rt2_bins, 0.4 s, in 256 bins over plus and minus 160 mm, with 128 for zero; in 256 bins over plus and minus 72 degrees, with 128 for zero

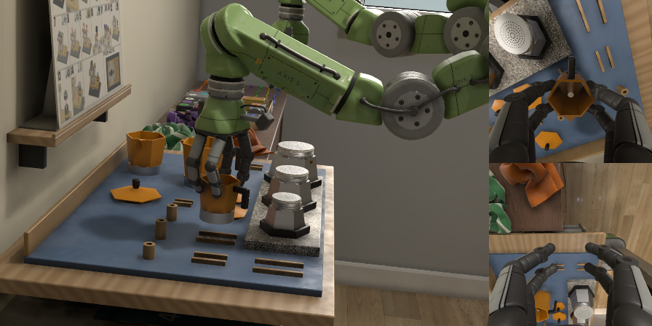R 418 -431 1020, 0 1 -100, -100 -1 0, 45, tips 19 -30 147, 18 31 146, -18 30 147, -18 -30 146. L 488 181 940, 0 0 -100, 47 88 0, 42, tips 19 29 146, 18 -29 146, -18 -27 146, -18 28 146. Base. Camera 343 1446 1329, 8 -96 -26, -99 -10 8

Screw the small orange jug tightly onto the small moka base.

0 128 128 134 128 128 128 164 128 128 128 128 128 128 128 128 128 128 128 128 128 129 134 128 128 128 201 128 128 128 128 128 128 128 128 128 128 128 128 128 128 128
